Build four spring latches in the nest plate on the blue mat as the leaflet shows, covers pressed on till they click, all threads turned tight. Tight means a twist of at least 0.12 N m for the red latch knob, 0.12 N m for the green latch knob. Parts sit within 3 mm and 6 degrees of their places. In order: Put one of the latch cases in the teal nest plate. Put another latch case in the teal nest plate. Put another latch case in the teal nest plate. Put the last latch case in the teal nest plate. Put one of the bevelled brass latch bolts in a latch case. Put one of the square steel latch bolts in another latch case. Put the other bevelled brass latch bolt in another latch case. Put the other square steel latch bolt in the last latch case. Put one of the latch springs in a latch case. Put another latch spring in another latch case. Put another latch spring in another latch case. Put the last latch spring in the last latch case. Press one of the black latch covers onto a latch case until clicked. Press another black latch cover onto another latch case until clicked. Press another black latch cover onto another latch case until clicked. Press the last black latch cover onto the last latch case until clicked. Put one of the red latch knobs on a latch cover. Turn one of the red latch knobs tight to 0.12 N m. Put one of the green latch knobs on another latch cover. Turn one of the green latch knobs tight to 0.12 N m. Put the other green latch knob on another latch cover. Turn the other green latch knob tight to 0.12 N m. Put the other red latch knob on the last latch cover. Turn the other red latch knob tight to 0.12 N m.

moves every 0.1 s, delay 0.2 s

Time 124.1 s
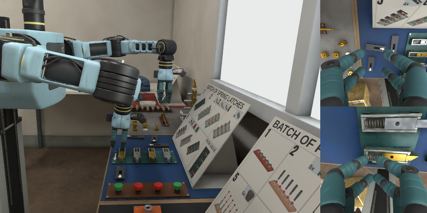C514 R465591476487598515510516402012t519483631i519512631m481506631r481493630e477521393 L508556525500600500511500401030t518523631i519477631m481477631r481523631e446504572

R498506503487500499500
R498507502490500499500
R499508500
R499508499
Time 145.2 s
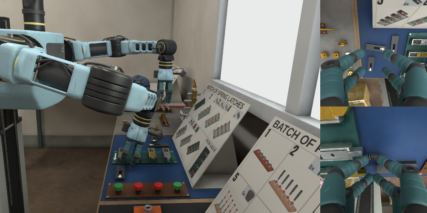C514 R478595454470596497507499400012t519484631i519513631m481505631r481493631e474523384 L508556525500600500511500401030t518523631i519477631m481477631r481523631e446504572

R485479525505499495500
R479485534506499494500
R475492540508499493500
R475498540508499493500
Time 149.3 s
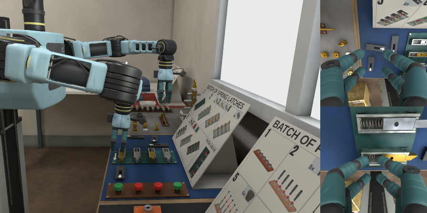C514 R465594476489599499511500401014t519484630i519514630m481514631r481485631e478522403 L508556525500600500511500401030t518523631i519477631m481477631r481523631e446504572

Rt500497501
Rt500496501
hold
R499497499
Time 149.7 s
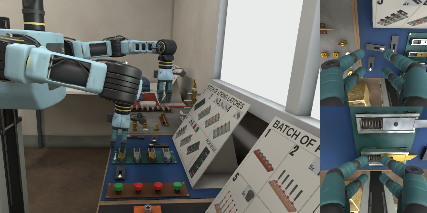C514 R465594476489599499511500401019t519483631i519519631m481518631r481482631e478522403 L508556525500600500511500401030t518523631i519477631m481477631r481523631e446504572

R499493499t500496501
R500489494500504500500i500501500
R502487485500512499500t500501500i500498500
R505488474500523498500
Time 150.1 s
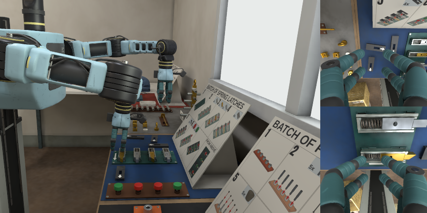C514 R465593476489599499510500401025t519480632i519521631m481518631r481482631e478522402 L508556525500600500511500401030t518523631i519477631m481477631r481523631e446504572

R507490464500535498500
R509493455499545497500
R511497449498553497500t500501500
R511501448497558496500
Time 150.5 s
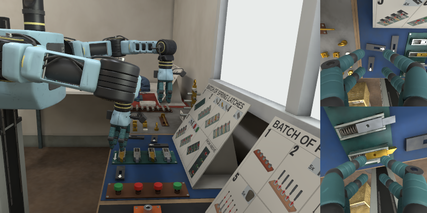C514 R467589470490600501489500401022t519481631i519519631m481518631r481482631e477520394 L508556525500600499511499401030t518523631i519477631m481477631r481523631e446504572

R510505450497560497500
R508508455496559497500
R507508462496556498500
R505508471496549498500e487503479
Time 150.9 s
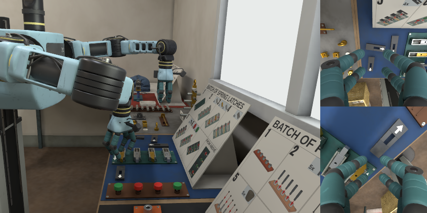C514 R471589452497600504427500432021t519482631i519519631m481518631r481482631e472519376 L508556525500600500511500401030t518523631i519477631m481477631r481523631e446504572

R504507479497540499500e491502487
R502505487497528499500e496501494
R501503493498516500500e499499498
hold
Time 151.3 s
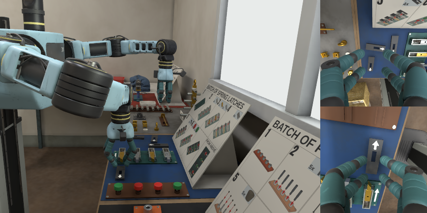C514 R473592442500600501402500479021t519482631i519519631m481518631r481482631e466520368 L508556525500600500511500401030t518523631i519477631m481477631r481523631e446504572

hold
hold
hold
hold
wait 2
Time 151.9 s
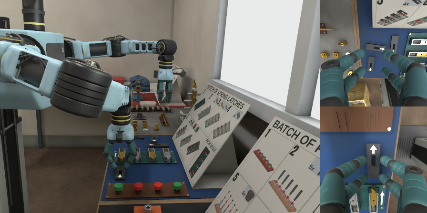C514 R473592441500600500401500488021t519482631i519519631m481518631r481482631e466520367 L508556525500600500511500401030t518523631i519477631m481477631r481523631e446504572

R499499501
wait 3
R499503500
R499506500
R499511499
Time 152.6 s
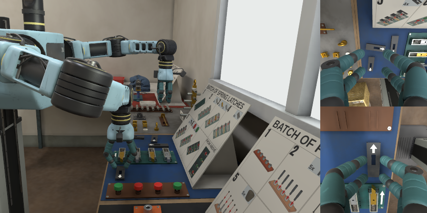C514 R473592441500600500401500488021t519482631i519519631m481518631r481482631e466520367 L508556525500600500511500401030t518523631i519477631m481477631r481523631e446504572

R499514499
R499514500
R499511500
R499507500500500499500
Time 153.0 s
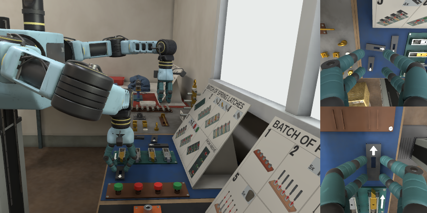C514 R473596441500600500401500488021t519482631i519519631m481518631r481482631e466521368 L508556525500600500511500401030t518523631i519477631m481477631r481523631e446504572

hold
hold
hold
Rt500501500i500494500m500496501r500504501
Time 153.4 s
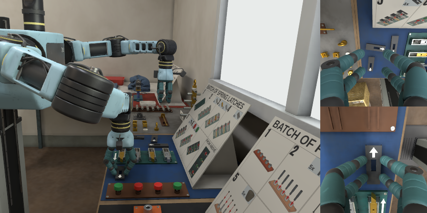C514 R473598441500600500401500488021t519482631i519519631m481518631r481481631e466523368 L508556525500600500511500401030t518523631i519477631m481477631r481523631e446504572

hold
Rt500502499i500499499m500499500r500501500
Rt500505498i500495498m500496498r500505498
Rt500509497i500490496m500491496r500510496
Ri500489496m500490496r500511496
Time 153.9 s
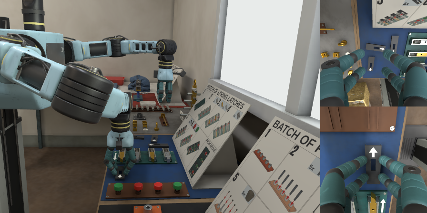C514 R473598441500600500401500488018t519482631i519517632m481516632r481482632e466523368 L508556525500600500511500401030t518523631i519477631m481477631r481523631e446504572

R499500499t500507498i500489496m500490496r500510496
hold
R499498499
R499493500
R499487501
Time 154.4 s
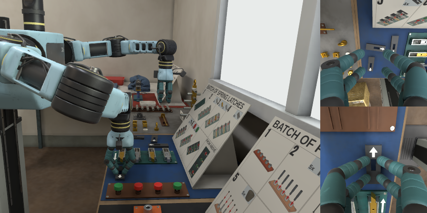C514 R473598441500600500401500488010t519487630i519513630m481513630r481486630e466523368 L508556525500600500511500401030t518523631i519477631m481477631r481523631e446504572

R498480507
R497476516
R496478532
R494484544
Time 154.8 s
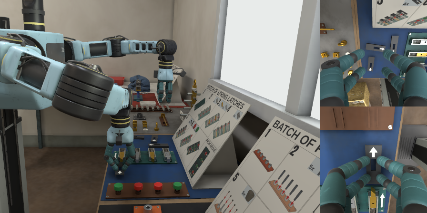C514 R473594442500600500401500488010t519487630i519513630m481513630r481486630e467521368 L508556525500600500511500401030t518523631i519477631m481477631r481523631e446504572

R493491553500501500500
R492497554
R492502550
R493505542
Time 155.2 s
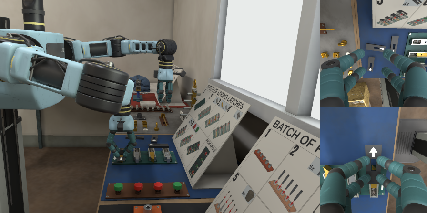C514 R472589456500600499401500489010t519487630i519513630m481513630r481486630e473521379 L508556525500600500511500401030t518523631i519477631m481477631r481523631e446504572

R494506531
R496505521
R497503511
hold
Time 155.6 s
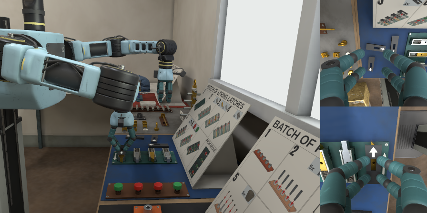C514 R470591470500600499401500489010t519487630i519513630m481513630r481486630e477524394 L508556525500600500511500401030t518523631i519477631m481477631r481523631e446504572

R499500501501500500500
R499500500
hold
hold
R500501500
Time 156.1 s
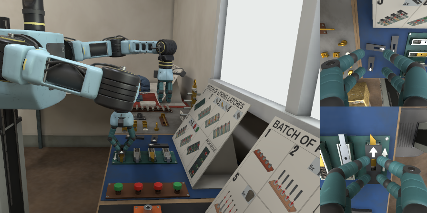C514 R470591472500600500401500489010t519487630i519513630m481513630r481486630e477525397 L508556525500600500511500401030t518523631i519477631m481477631r481523631e446504572

R500503500500500501500
R500505499
R499506499
R499507499
R499507499
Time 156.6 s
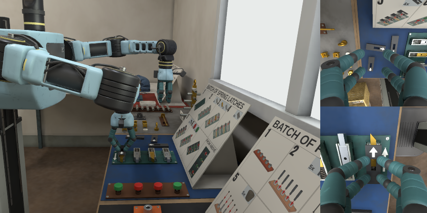C514 R470592472499600500401499489010t519487630i519513630m481513630r481486630e477525397 L508556525500600500511500401030t518523631i519477631m481477631r481523631e446504572

R499507499
R499508499e500500502
R499510499
R500511499
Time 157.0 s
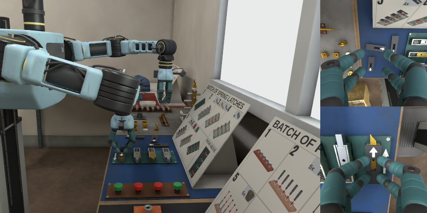C514 R470594472499600500401499489010t519487630i519513630m481513630r481486630e477526397 L507556525500600500511500401030t518523631i519477631m481477631r481523631e446504572

hold
hold
R499505499
R499501499
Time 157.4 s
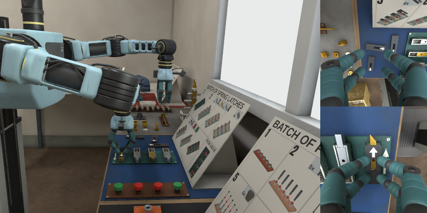C514 R470594472500600500401500489010t519487630i519513630m481513630r481486629e477525397 L507556525500600500511500401030t518523631i519477631m481477631r481523631e446504572

R499500499
hold
R499500499500500500500
hold
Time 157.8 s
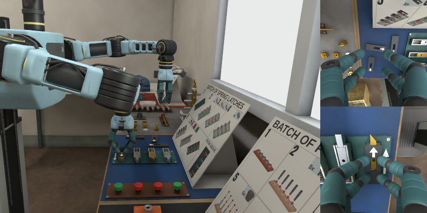C514 R470594472499600500401499489010t519487630i519513630m481513630r481487629e477525397 L508556525500600500511500401030t518523631i519477631m481477631r481523631e446504572

hold
Rm500492497 L497502499t500495500i500506500m500506500r500494500
Rt500502499i500495498m500496499r500504499 L494505499
Rt500495500i500503500m500504500r500496500 L489509499500501500500t500495500i500506500r500494500
R499499499t500491501i500509501m500509501r500491501 L486512499500502500500t500498499i500504499m500504499r500496499
R500495499t500490501i500511501m500511501r500490501 L482516499500502500500t500493498i500511496m500511496r500489496
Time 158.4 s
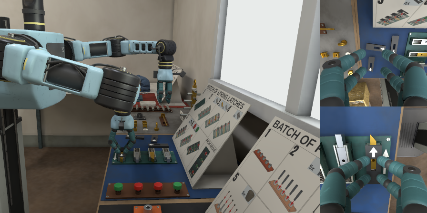C514 R470594472499600499401499489010t519487630i519513630m481513630r481486630e477525397 L507557525500600500511500401023t518520631i519480631m481480631r481520631e446504572

R501489498500499500500m500508501r500491501 L478520499500502500500t500497499i500505498m500505498r500494498
R505481495500495500500i500504501m500504501r500496501 L475524499500502500500t500493498i500511496m500511496r500489496
R510476489500490500500 L472526498500502500500t500502501i500495502m500496502r500505502
R519473482500482500500 L471528498500502500500r500506502
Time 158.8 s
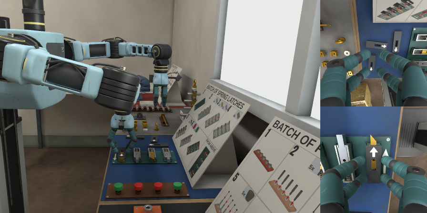C514 R470593472499600499401499489028t519478631i519522631m481522630r481478630e477525397 L502562525500600500509500400010t518514630i519489629m481488629r481512629e443506575

R527470475500476500500 L472529498
R533468469500470500500 L473530499500502501500
R537466465500466500500 L474531499500502501500
R540465463500464500500 L474532498500502501500m500499500
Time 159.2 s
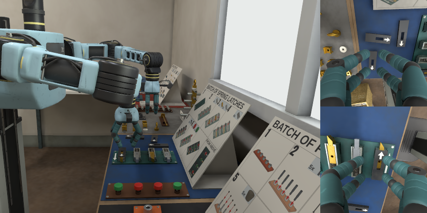C514 R475585467499600500404499473030t519477631i519523631m481523631r481477631e477520391 L493571525501600500507500400014t518516631i519485631m481486631r481515631e438509579

R541465462500463499500 L474532499500502500500
R542467461500463499500 L476529499500502500500
R543469460500463499500 L478527499500502500500
R543472460500463500500 L482523499500502500500
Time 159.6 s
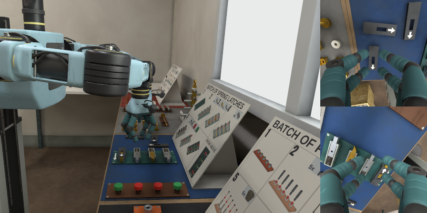C514 R488573455499600500422499438030t519476631i519523631m481523631r481477631e474513380 L485581525500600500504500400016t518516631i519484631m481484631r481516631e435513581

R544475459499463500500 L484520499500502500500
R542477461499463499500 L488515499500502500500
R538479464500464499500 L491510499
R532483469500465499500 L494506500
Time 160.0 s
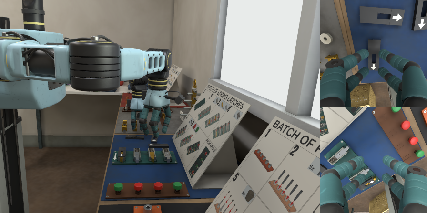C514 R502564442499600500454500411030t519476631i519523631m481523631r481477631e470509373 L479590525500600500502500400016t518516631i519484631m481484631r481516631e432516583

R527486474500468499500
R521489481500473499500 L498501500
R515492486500479500500
R508495492499487500500
